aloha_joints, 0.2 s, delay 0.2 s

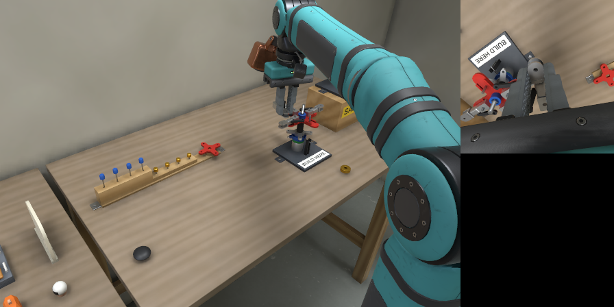R joints 30 -6 96 0 91 -9, 519 -268 1050, -3 2 -100, 37 93 1, 17. Camera 0 378 1499, 60 -54 -59, -66 -76 2
[0.531, -0.096, 1.678, 0.006, 1.594, -0.155, 0.16]

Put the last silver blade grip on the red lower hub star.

[0.724, -0.046, 1.654, -0.022, 1.569, -0.676, 0.00]
